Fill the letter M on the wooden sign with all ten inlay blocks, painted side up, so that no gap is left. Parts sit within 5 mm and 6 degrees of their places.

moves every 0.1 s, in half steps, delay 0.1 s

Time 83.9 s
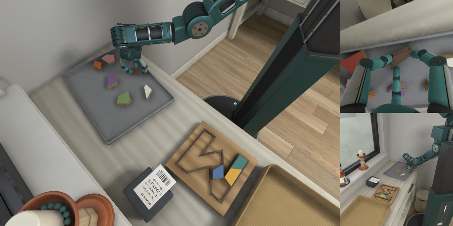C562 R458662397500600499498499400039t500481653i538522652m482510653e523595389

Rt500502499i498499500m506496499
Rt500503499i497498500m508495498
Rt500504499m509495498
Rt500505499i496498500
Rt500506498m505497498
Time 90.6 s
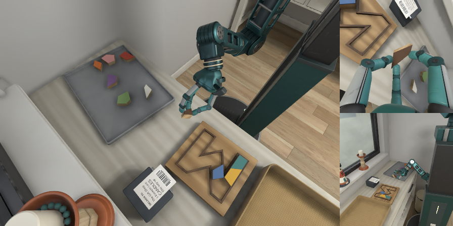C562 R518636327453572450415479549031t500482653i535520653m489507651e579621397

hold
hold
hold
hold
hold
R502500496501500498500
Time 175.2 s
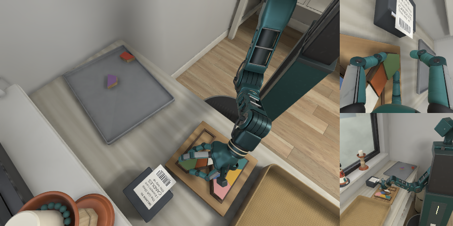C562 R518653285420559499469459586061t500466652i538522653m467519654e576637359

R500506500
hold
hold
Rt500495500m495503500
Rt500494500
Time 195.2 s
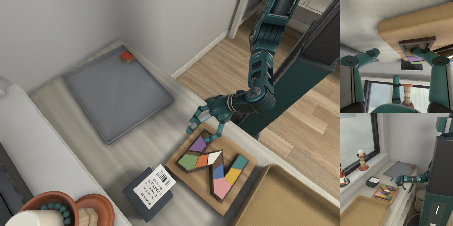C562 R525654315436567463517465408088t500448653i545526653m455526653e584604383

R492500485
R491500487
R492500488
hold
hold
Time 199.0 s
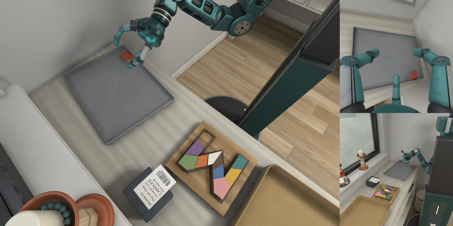C562 R463613372427567487486504599088t500448653i545526653m455526653e562602401

R468476582446560493500
R473476582447558495500
R479480569457550498500
R485486551468536498500
R492492527483520499500
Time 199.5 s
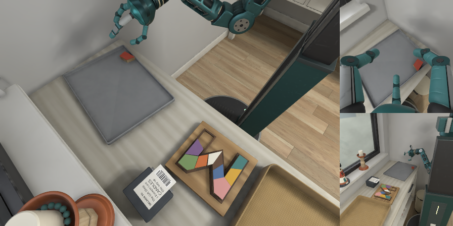C562 R456607392426567493535546581088t500448653i545526653m455526653e565603405

hold
hold
hold
hold
R500508500e500506500
R500522500e500520500
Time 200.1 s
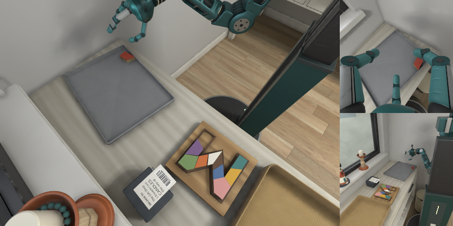C562 R455606394426567494539550577088t500448653i545526653m455526653e565603406

R500536500e500536500
R500548500e502544501
R500554500e504546500
R500550500e503544499
R500544500e500544500
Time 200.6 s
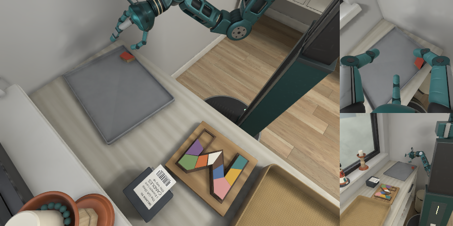C562 R455616394426567494539550577088t500448653i545526653m455526653e565611406

R500544500e500544500
R500542500e500544500
R502542501e500544500
R500544500e500544500
R500544500e500544500
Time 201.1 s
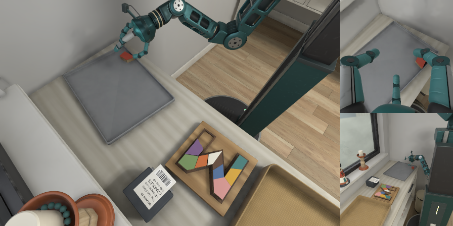C562 R455628394426567494539550577088t500448653i545526653m455526653e565623406

R500538500e497542501
R500524500e496538500
R500510500
hold
hold
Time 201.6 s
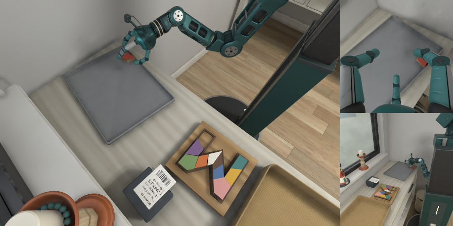C562 R455636394426567494539550577088t500448653i545526653m455526653e565633406

hold
hold
R485518513493498492500t500503500i498499500m502499500
R470534530482496481500t500505500i496498500m504498500
R456544557469494472500t500505500
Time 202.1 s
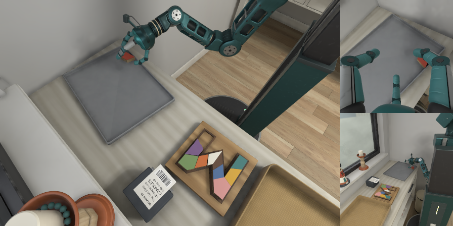C562 R453638395429570491541551576086t500449653i545526653m456526653e564632406

R448546577456492466500t500502500
R457536592449492467500t500506499i492495499m508495499
R470522594450494475500t500502500i498499500m502499500
R487518571463498485500t500501500m499500500
R497520540479500493500t500498500m497502500
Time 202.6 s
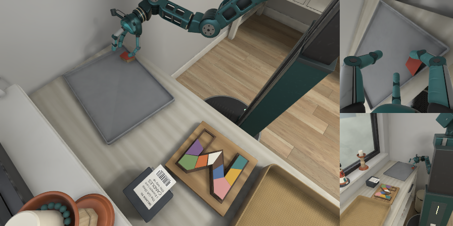C562 R443647415449575457551566555072t500455652i538522652m462522652e544620422

R500516513i502501500
R499506502498500499500t500499500
hold
hold
hold
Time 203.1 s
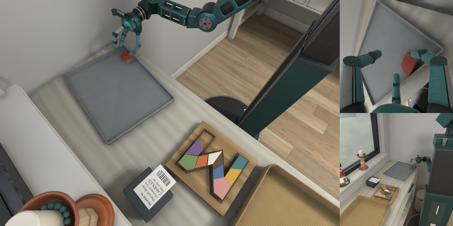C562 R443649418451573453553568551077t500453652i541523653m459523652e541617427

hold
hold
R498520495500502500500
R495538491
R493542490500502500500
R492532494
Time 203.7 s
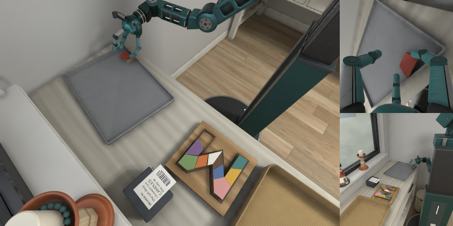C562 R443653417451573453553568550077t500453652i541523653m459523652e541617426

R495524496
R499514497
hold
R500502500
hold
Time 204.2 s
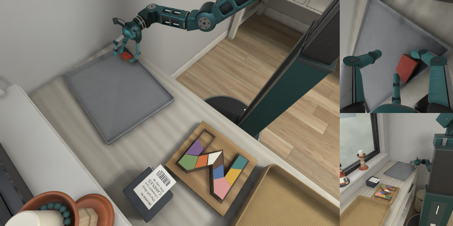C562 R442659416450573453553568550077t500453652i541523653m459523652e539616426

hold
Rt500498500i494497500m505497500
hold
Rm505497500
Ri495497500m505497500
Rm505497500
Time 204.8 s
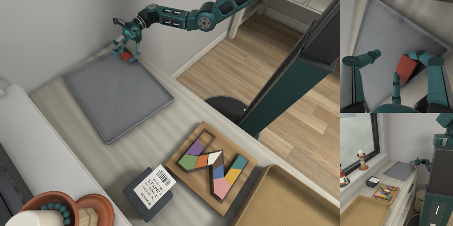C562 R442659416450573453553568550070t500452652i535520653m464521652e539616426

hold
Ri495497499m505497500
Ri493496498m506497499
hold
Rm507496498
hold
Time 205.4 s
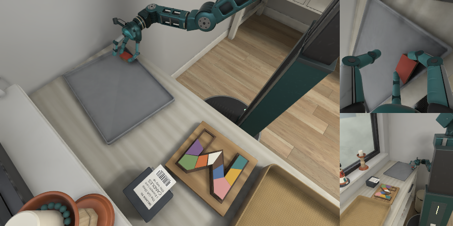C562 R442659416450573453553568550068t500452652i534519652m466520653e539616426

hold
R502492501
R502482501
R500470500
R501460498502498501500
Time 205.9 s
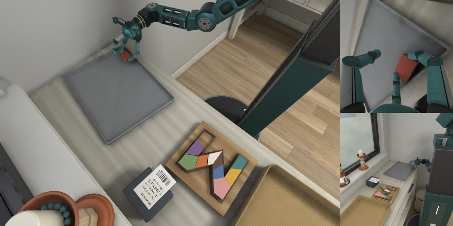C562 R442657417450573453553568550068t500452652i534519652m466519653e540616426

R499462493514486513500
R500472487529470527500
R500482480545458536500
R499488478554452541500
R500490476558448540500
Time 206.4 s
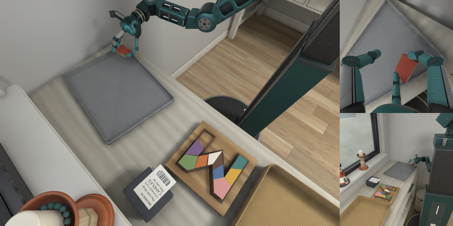C562 R442649414446573458531563571068t500452652i534519652m466519653e539616425

R500492476560448537500
R500492476564448534500
R500494476565448530500
R500496476565448526500
R500496476566448524500
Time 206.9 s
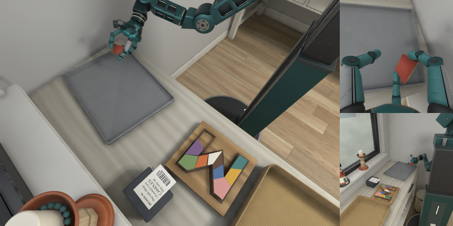C562 R442647408438573473475514596068t500452652i534519652m466519653e536615421

R500496476568448520500
R500496476569448519500
R500498476570448515500
R502498477572448511500
R502498477572448507500
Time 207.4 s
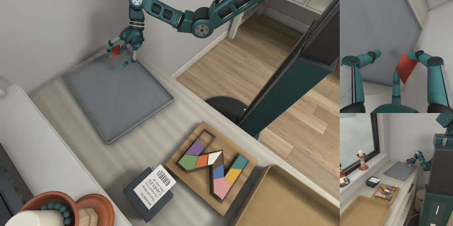C562 R442647402433573488437453562068t500451652i534519652m466519653e532613412

R500500476571448504500
R500500476572448501500
R502500477573450499500
R502500477573450494500
R502502477572448492500
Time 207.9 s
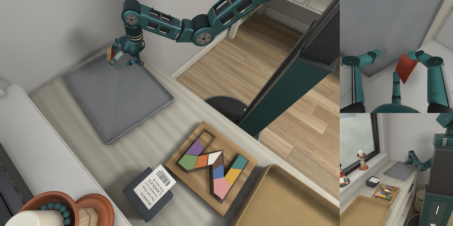C562 R442647396432574504427433488068t500451652i534519652m466519653e531612398

R502500477569448488500
R502502477571450485500
R501500478570450482500
R504502478569448479500
R504502478567448474500
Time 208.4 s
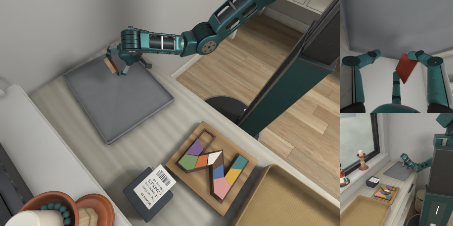C562 R442647390436574520443472423068t500451652i534519652m467519653e532610385

R504504478566448471500
R501502478564448470500
R502506477563448465500
R502506477560448462500
R504506478558448461500
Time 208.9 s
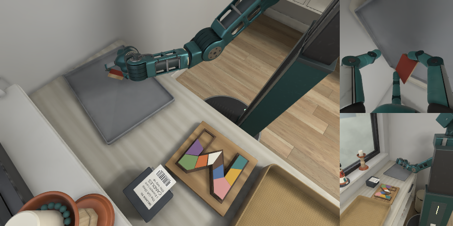C562 R443648385443574535489535407068t500451652i534519652m467519653e534609377

R506512478557448458500
R503514479553450458500
R501516483538460465500
R502516490524474476500
R502510496512486488500
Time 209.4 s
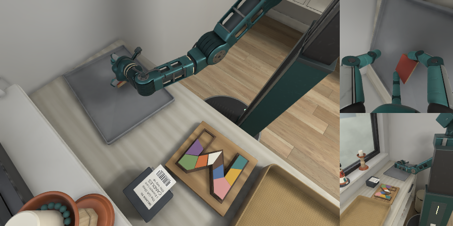C562 R444651379452574547544567440068t500451652i534519652m467519653e537611374

R501504498
hold
hold
hold
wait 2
R499502502
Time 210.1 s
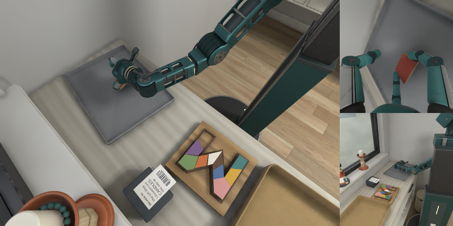C562 R444652379453574548551568447068t500451652i534519652m467519653e537611374

R499506502499502497500
R499510502
R499512502497500496500
R499512502
R501510503
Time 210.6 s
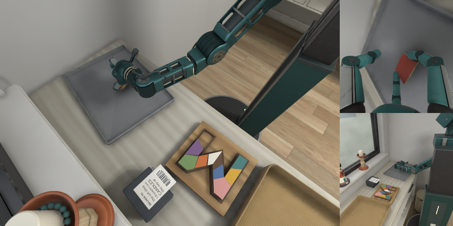C562 R444655379455575548553566446068t500451652i534519652m467519653e536610374

R502510501
R500512500
R498510499
R500510500
R500510500
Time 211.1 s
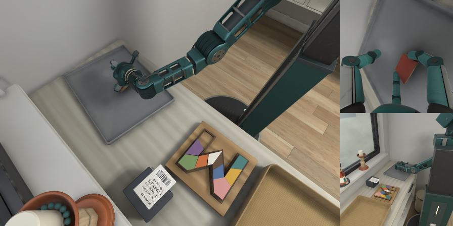C562 R444658379455575548552566446068t500451652i534519652m467519653e536610373

R500510500
hold
hold
hold
Ri506503500m494503500
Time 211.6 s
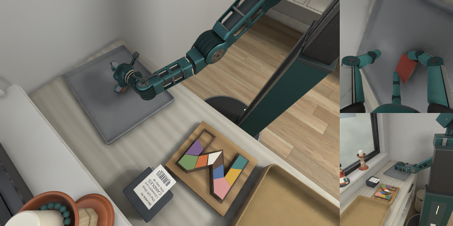C562 R444659379455575547553566446068t500451652i534520652m467519653e535609373

Ri506504501m494504501
Ri507504501m493504501
Ri506504500m494504500
Ri503502499
Rm498501499
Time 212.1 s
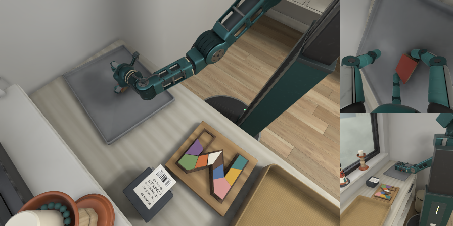C562 R444659379455575547553566446079t500451652i541524653m459524653e535609373

hold
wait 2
R500494500t500506500i495497500m505497500
R500484500t500511500i491495500m509495500
R502470501t500504500i495497500m505497500
R502458501496502503500t500501500i499500500m501499500
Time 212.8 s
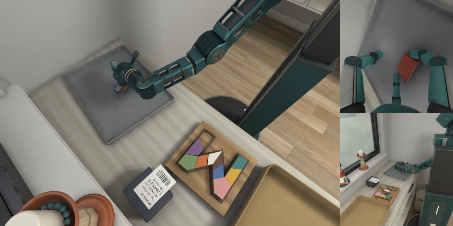C562 R444657379455576547553566446068t500459652i537521652m463521653e536609373

R502458501486512516500t500503500i497498500m503498500
R502468501470522530500m504498499
R504476500455532541500t500507499i492495498m509495498
R505482503442538544500t500501500i499500500m501500500
R505488503435540540500i500500501m500500501
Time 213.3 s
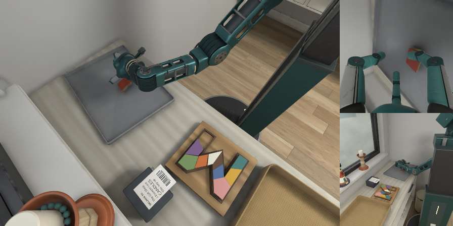C562 R445648379445575537526558423056t500463652i532518652m469518651e539613375

R504490502432538537500i502501501
R504492500428538531500
R504494502425538523500
R504496502423536515500
R504496502421536509500
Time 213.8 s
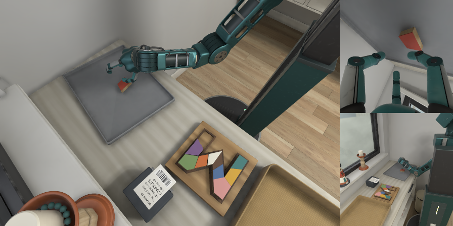C562 R446646378432573510484498401059t500462652i533519652m468519653e541617381

R504496502421536503500
R504498502420534496500
R502500501422532488500
R502502501421532481500
R502502501421532474500
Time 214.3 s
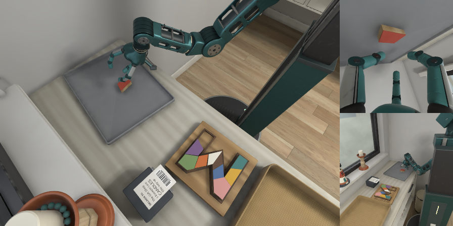C562 R446646378432570480454438436059t500462652i533519652m468519653e539618391

R502502501423530471500
R502502501426528465500
R503506499428528460500
R500510500434528452500
R500514500440526448500
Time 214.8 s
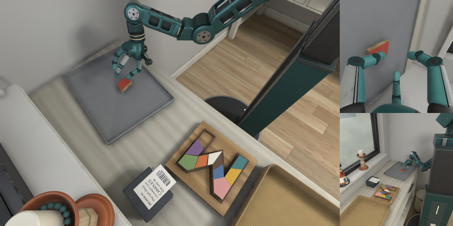C562 R447647377443567452424436501059t500462652i533519652m468519653e532613403

R500514500459518456500
R503516499478512472500
R501510498492504485500
hold
R500498500500500500500
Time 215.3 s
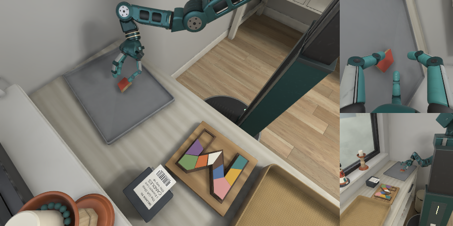C562 R448650377456567440410463525059t500462652i533519652m468519653e523604410

hold
hold
hold
hold
R495520496
R491538491
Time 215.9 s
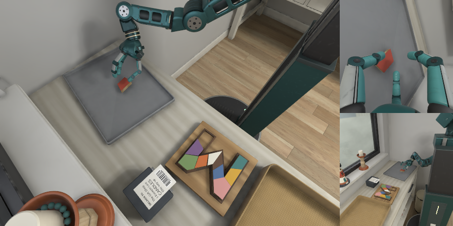C562 R448650377456567440411463525059t500462652i533519652m468519653e523604410

R492540489
R493532490
R496522494
R499514497
R500508500
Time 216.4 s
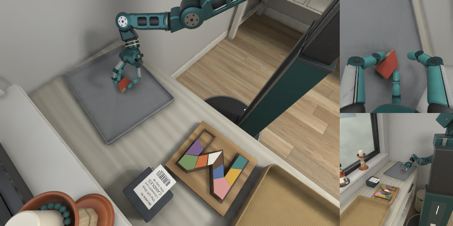C562 R446659375456567440410463525059t500462652i533519652m468519653e520600409

hold
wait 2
Rt500505500m503498500
hold
Rm503498500
Rt500503500m503498500
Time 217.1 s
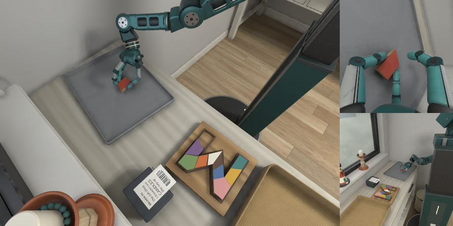C562 R446660375456567440411463525055t500466652i533519652m469518653e520599409

Rm503498500
Rm504498500
Rt500501500
Rm504498499
Rt500502500m505497499
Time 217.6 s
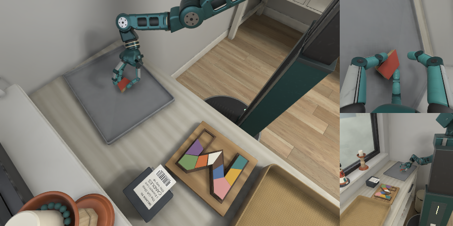C562 R446660375456567440411463525051t500468653i533519652m473515653e520599409

Rt500503500m505497498
Rt500504499
Rt500505499
R500498500t500506498
R500492500
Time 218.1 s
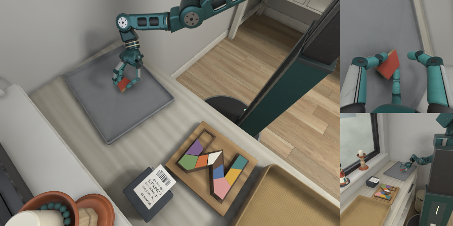C562 R446660375456567440411463525050t500468653i533519652m474515652e520599409

R502484501
R502470501
R502460496
R514460475
R529468447497500501500
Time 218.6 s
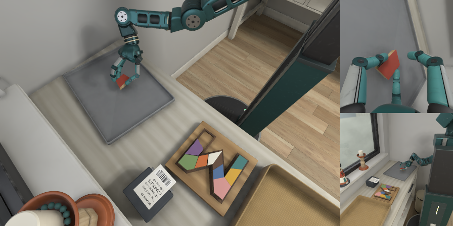C562 R446653374456567441411463525049t500469652i533519652m474515652e521602409

R548476421496502503500
R561480407496502503500
R570484402497502501500
R573486404497502501500
R578488408498502499500
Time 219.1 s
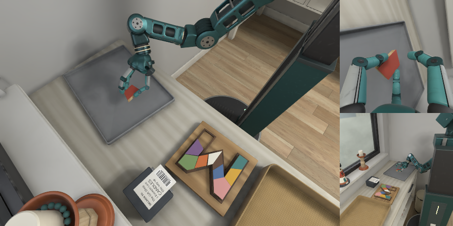C562 R461647352454566440411462527049t500469652i533519652m474515652e534616399

R583490413499502497500
R586492419501502498500
R592492421501502498500
R595494425
R596496430498502499500
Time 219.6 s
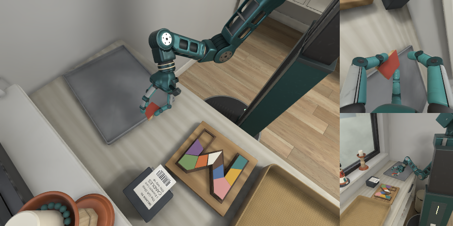C562 R484645330453567442412463529049t500469652i533519652m474515652e550625390

R602496437498502499500
R607496442498502499500
R609500447501502498500
R611504452498502499500
R612506459498502499500
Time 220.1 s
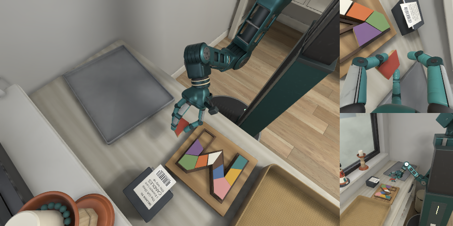C562 R511644314452567444412464532049t500469652i533519652m474515652e567632387

R610510467498502499500
R584514480498502499500
R553518490
R524512496
hold
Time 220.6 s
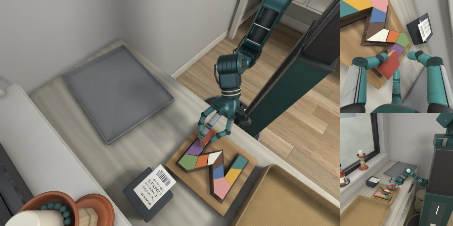C562 R533648308451567444413465534049t500469652i533519652m474515652e581635392

R498502499
hold
R500500500
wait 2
R501500498503500499500
R502504496505502498500
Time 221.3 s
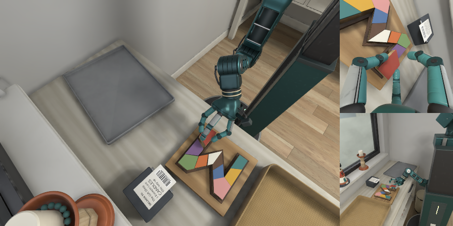C562 R533648308451567443413465534049t500469652i533519652m474515652e581635392

R500506496
R499508497
R500510500
R502512501
R500512500
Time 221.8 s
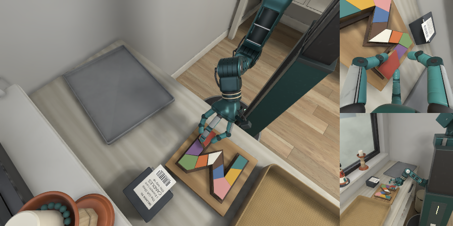C562 R533650307451568446413465534049t500469652i533519652m474515653e581635391

R498510499
R496510498
R498510499
R500510500
R500508500
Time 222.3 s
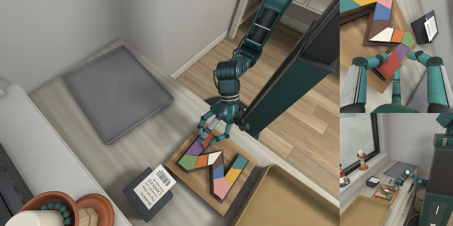C562 R533653307451568445413465534049t500469652i533519652m474515653e582635392

R500506500
R500506500
hold
hold
hold
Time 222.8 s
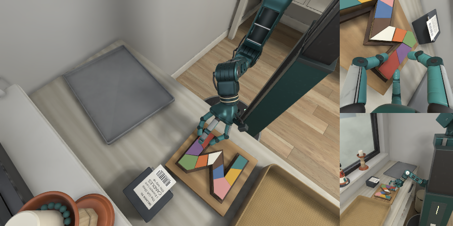C562 R533654307451568445413465534049t500470652i533519652m474515653e582635393

Rt500495500m497502500
Rt500496500m498501499
Rt500496500m498501499
Rt500497500m497502500
Rm496502501
hold
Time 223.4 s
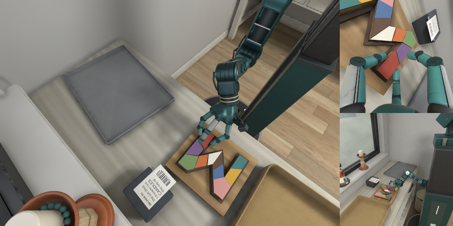C562 R533654307451568445413465534054t500465652i533519652m471517652e582635393

hold
hold
hold
R500488500t500494500i504502500m495503500
R500474500t500488500i509505500m490506500
R501464503t500484500i513508500m486508500
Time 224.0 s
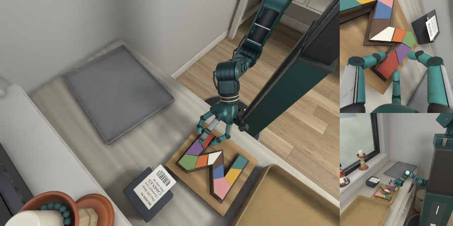C562 R533653307451568445413465534062t500461652i534520652m466519653e582635392

R497458505501502498500t500482500i515509500m484509500
R484446515496510494500t500482500i516509500m484509500
R468436531491520487500t500487500i512507500m488507500
R446430554484532477500
R433430573479544470500
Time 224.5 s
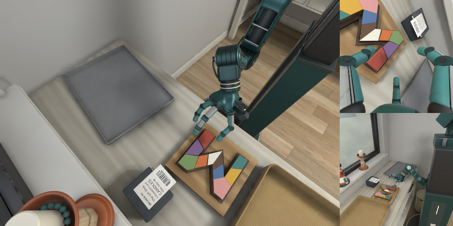C562 R529639312451569447414472544110t500436653i555532653m445531653e578634389

R429434586475552468500m499501499
R435440587477552469500
R452456570481540475500
R469472547487528485500
R485486524494514493500
